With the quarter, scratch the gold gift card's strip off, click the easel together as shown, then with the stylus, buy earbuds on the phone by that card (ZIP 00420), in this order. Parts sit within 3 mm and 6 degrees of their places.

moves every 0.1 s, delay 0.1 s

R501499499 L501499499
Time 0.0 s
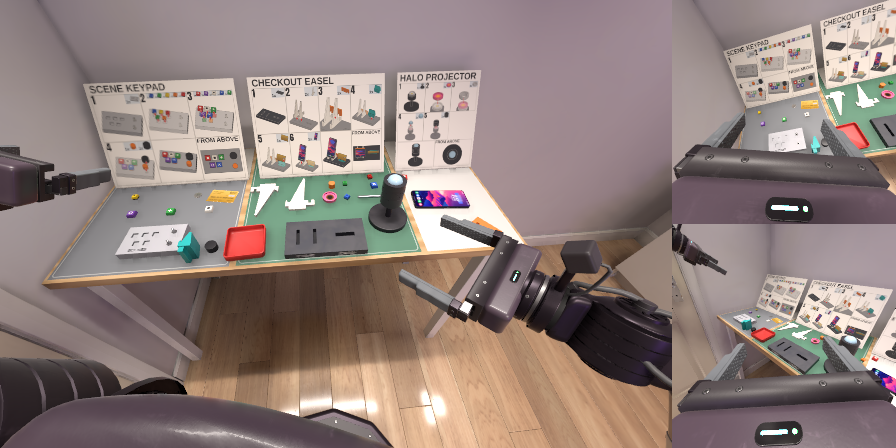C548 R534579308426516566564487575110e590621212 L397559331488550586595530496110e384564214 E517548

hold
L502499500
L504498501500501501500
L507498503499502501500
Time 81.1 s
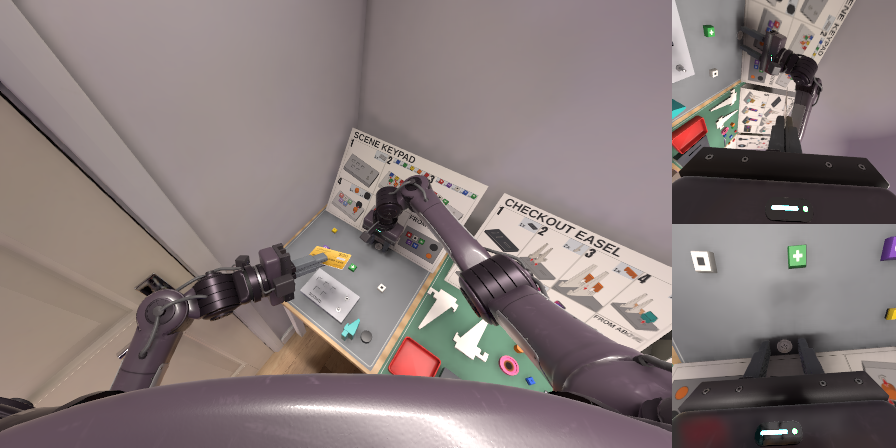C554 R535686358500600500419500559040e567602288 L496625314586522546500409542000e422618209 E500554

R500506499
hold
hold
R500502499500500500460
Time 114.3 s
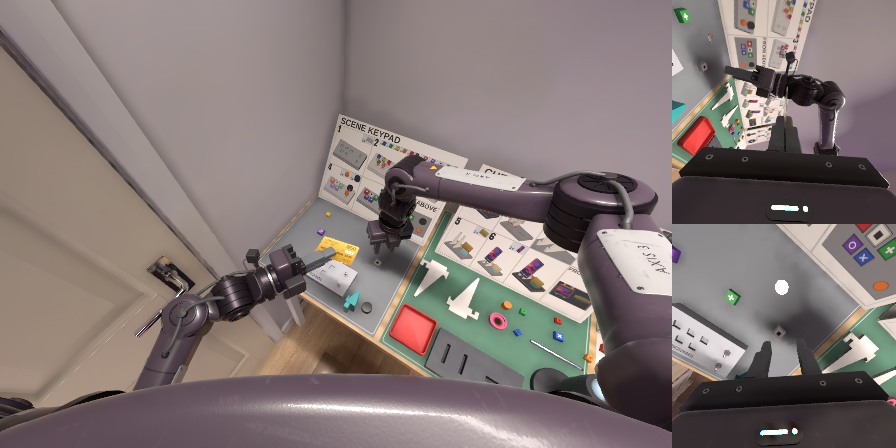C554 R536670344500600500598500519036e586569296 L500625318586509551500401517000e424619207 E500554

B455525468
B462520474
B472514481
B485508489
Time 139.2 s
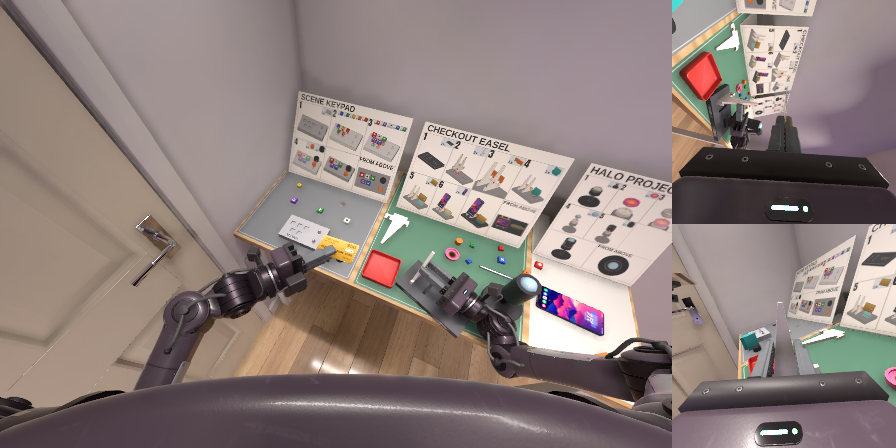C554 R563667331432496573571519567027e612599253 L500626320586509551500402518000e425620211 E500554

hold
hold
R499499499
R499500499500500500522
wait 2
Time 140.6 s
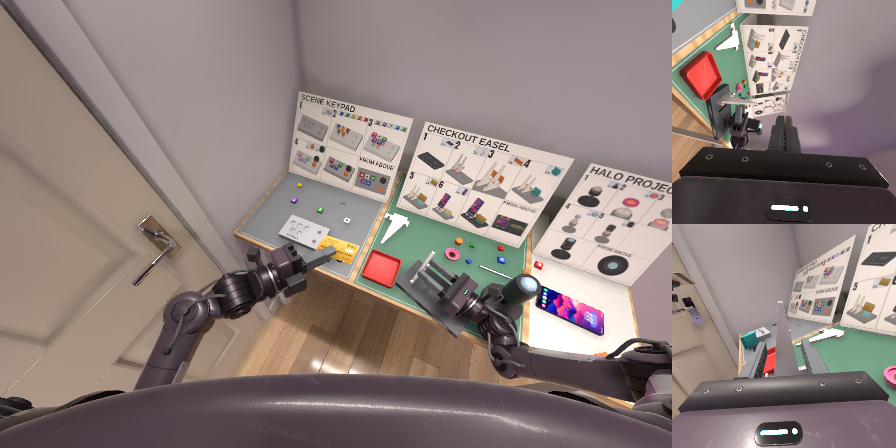C554 R564667331432496573571519567049e612599254 L500626319586509551500402517000e426620211 E500554

R522486475499501501500e518485479
R522478475497501503540e523474480
R515468485490502507540
R507461497483504511540
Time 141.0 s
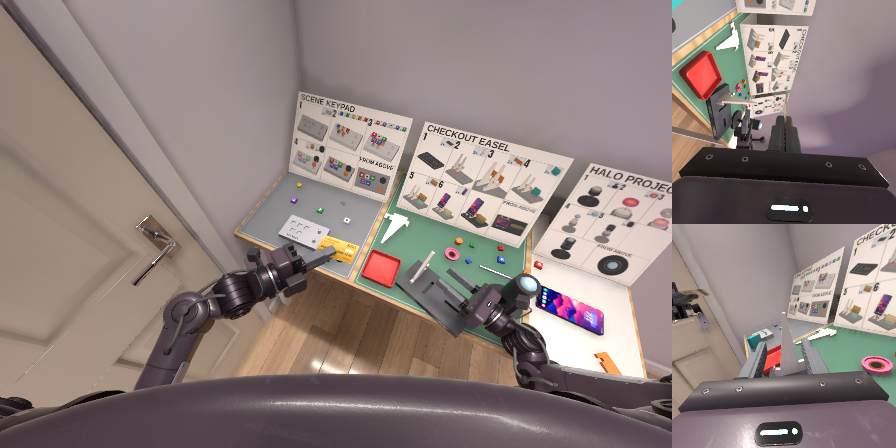C554 R573660321433497574572525565049e620592246 L500626320586509551500402517000e425620211 E500554

R500460507479507514540
R495463513476508516540
R493468516475509518528
R493474518476510518500
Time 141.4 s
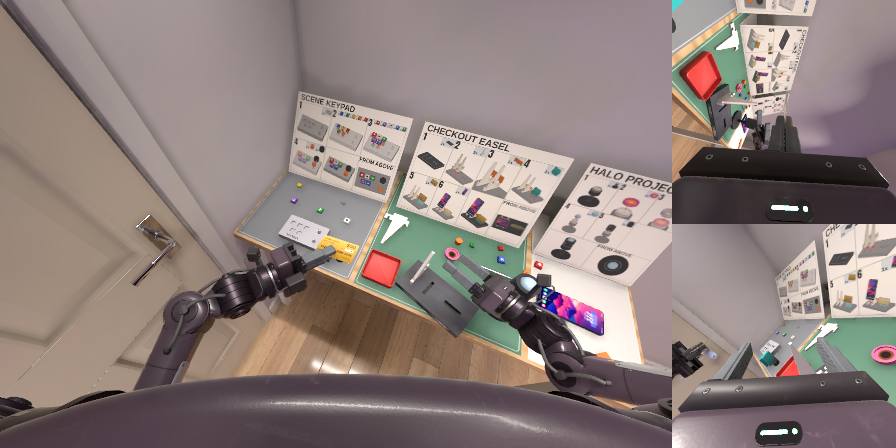C554 R573645324440508580569555547093e630570241 L500626320586509551500402517000e425620211 E500554

R493480520477511518500
R493484521477512519500
R492486521478513519500
R492488522479514519500
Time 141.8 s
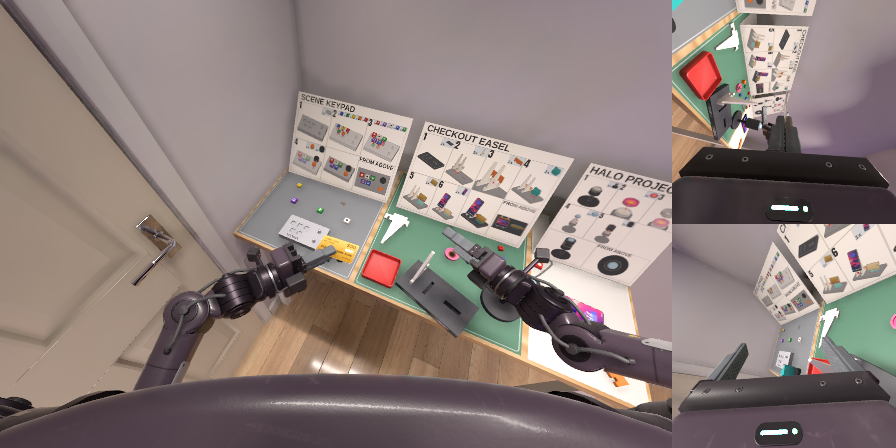C554 R570635335451524584551586505106e632560239 L500626320586509551500402517000e425620211 E500554

R492491522480516519500
R492494522480517519500
R492496523481517519500
R492498523483518519500
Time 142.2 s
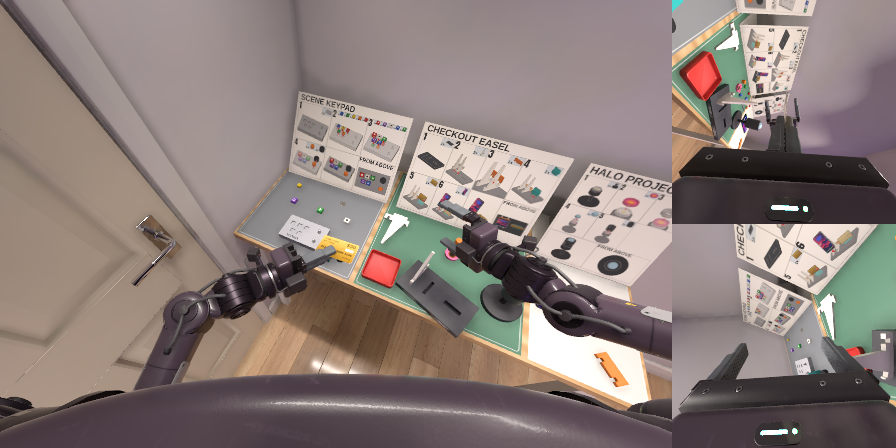C554 R567632345462538585520592467106e632559240 L500626320586509551500402517000e426620211 E500554

R491500522483520519500
R491501522484521519500
R492503522485521519500
R492506522486522519500
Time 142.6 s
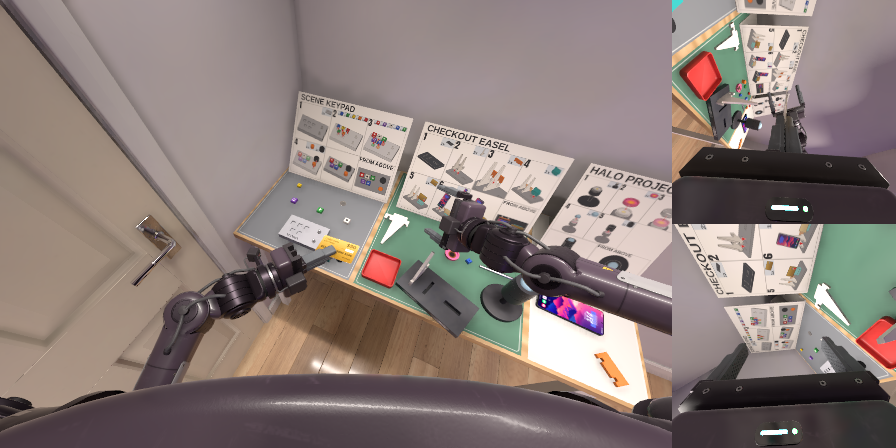C554 R563632355475550583480581445106e631565247 L500626320586509551500402517000e426620211 E500554

R492508523487524518500
R492509522488524517500e484521530
R492511521489524517500
R492514521490526517500
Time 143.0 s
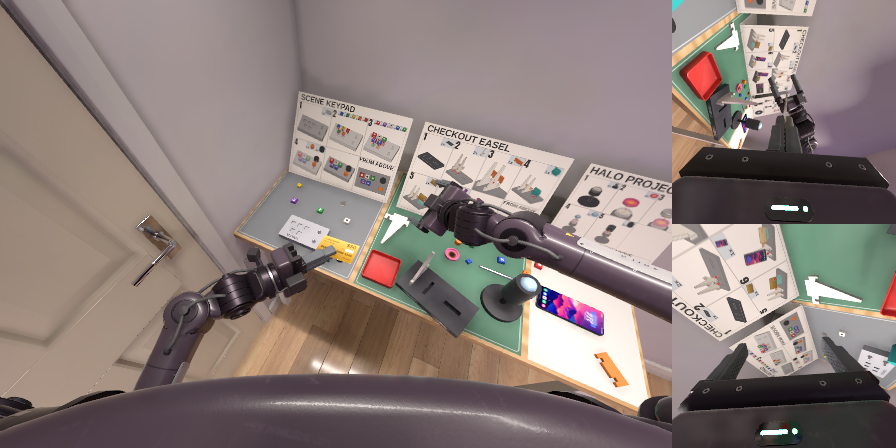C554 R560637366489561578440559446106e625575258 L500626319586509551500402517000e426620211 E500554

R492517520491527517500
R492519520492527516500
R493523519493527515500
R493526518494528515500
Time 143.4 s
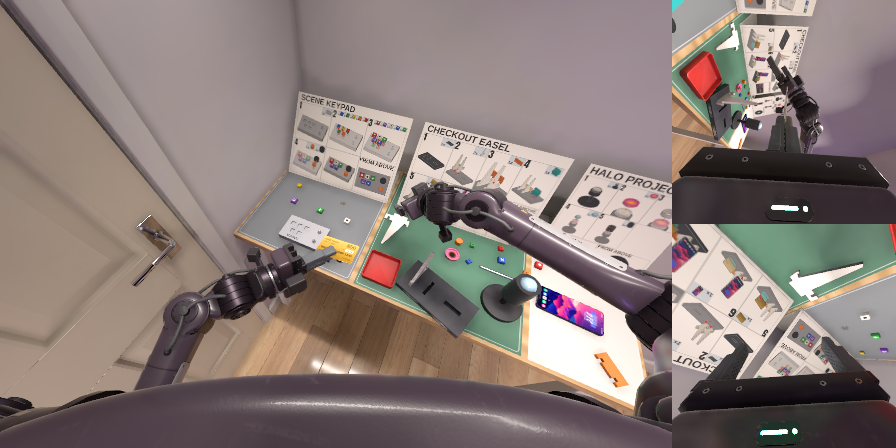C554 R557645376503570571410533471106e614586269 L500626319586509551500402517000e426620211 E500554

R494531516496528514500
R494534515497528513500
R496539512498527511500e462518516
R497544509498526510500e463514515
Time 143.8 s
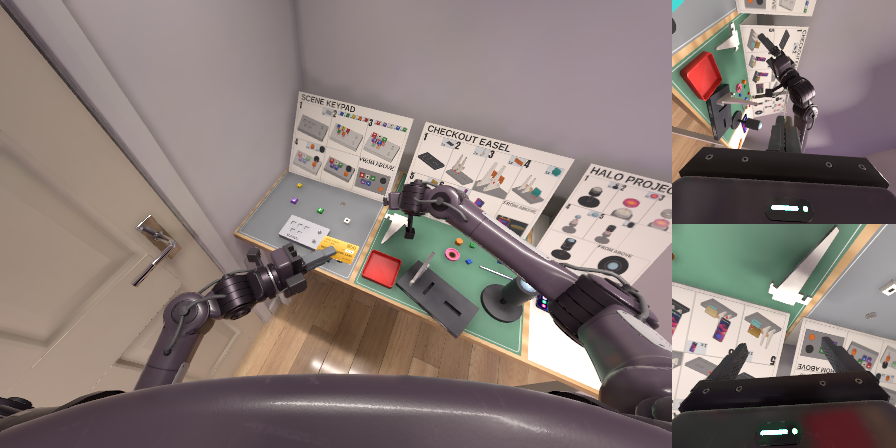C554 R555660383516577562401512511106e598598277 L500626319586509551500402517000e426620210 E500554

R498547507499524509500e461512514
R499545506500521507500
R500527503501513504500
R500507500
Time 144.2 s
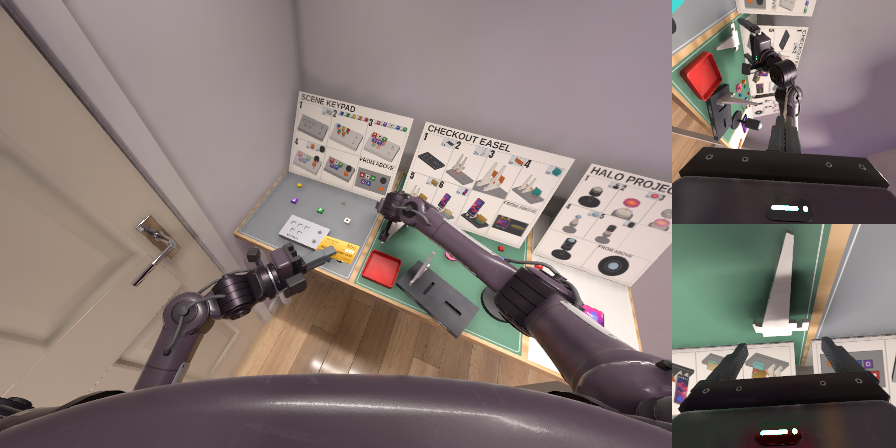C554 R554680386526581552410501543106e581603282 L501626319586509551500402517000e426620210 E500554

hold
hold
hold
hold
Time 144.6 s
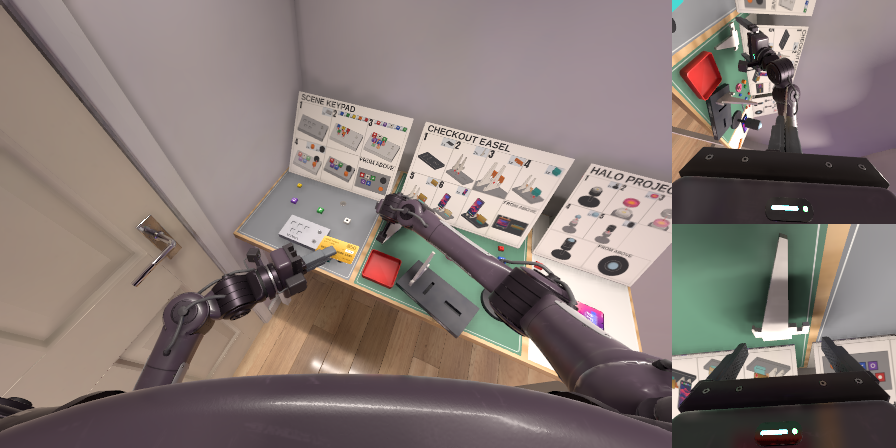C554 R554681386526581553410500545106e579604283 L500626319586509551500402517000e426620210 E500554

hold
hold
hold
hold
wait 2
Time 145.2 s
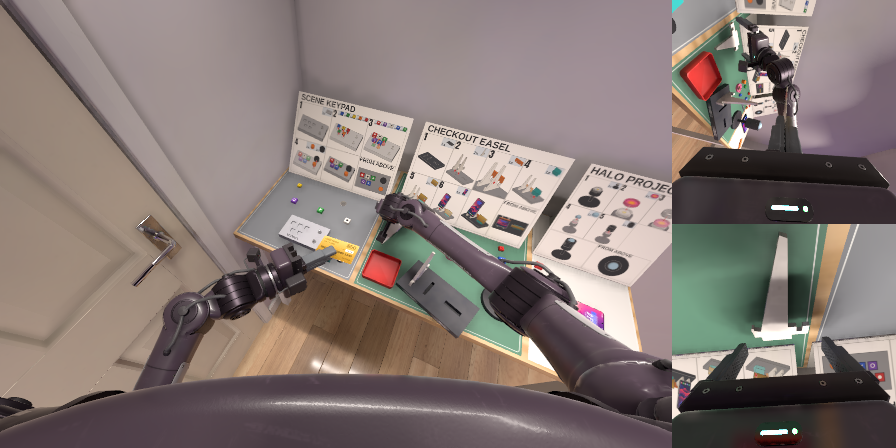C554 R554681386526581553410500544106e579604283 L501626319586509551500402517000e426620210 E500554

R501499499
R502499499
hold
hold
hold
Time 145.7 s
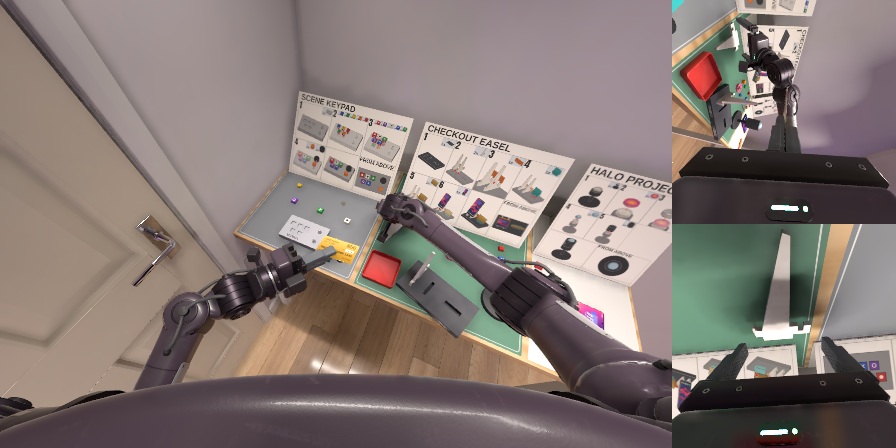C554 R554681386526581553410500544106e579604283 L501626319586509551500402517000e426620210 E500554

R501506498
R502513497
R501514498
R501511499
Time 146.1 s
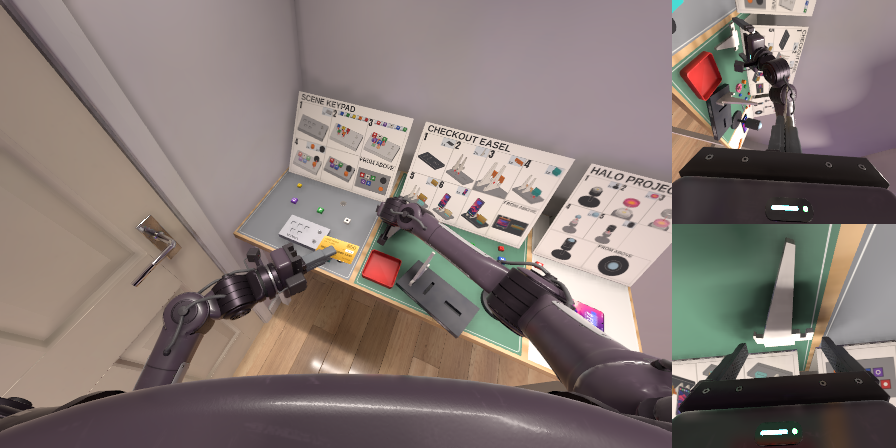C554 R555685386526581553410500544106e578604283 L501626319586509551500402517000e426620210 E500554

R500506499
hold
hold
R500498498500500500460
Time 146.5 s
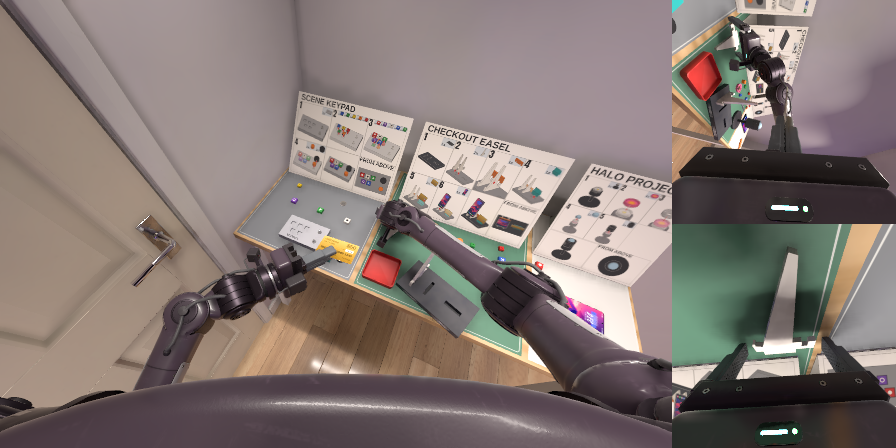C554 R555687386526581553410500544106e577604283 L501626319586509551500402517000e426620210 E500554

R500499499500500500460
R501499499500500500460
hold
R500499499501500500460
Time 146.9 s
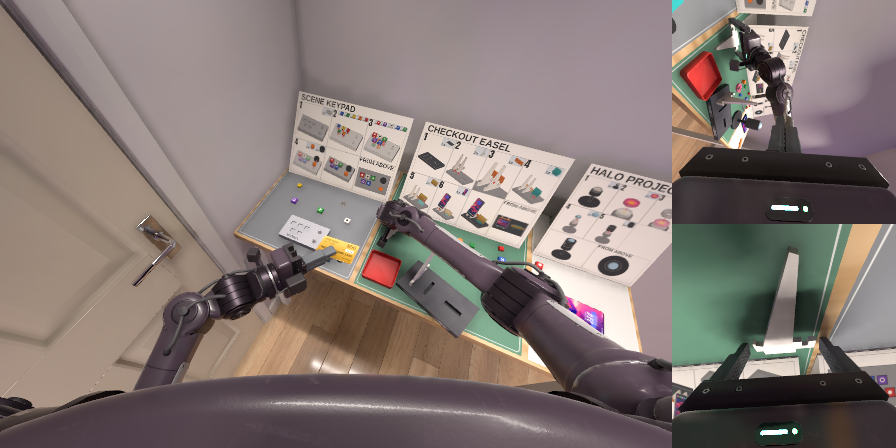C554 R555687386526581553410500544092e577604283 L501626319586509551500402517000e426620210 E500554

R500499499500500500460
R500499499500500500490
R500499499500500500490
R500499499500500500490
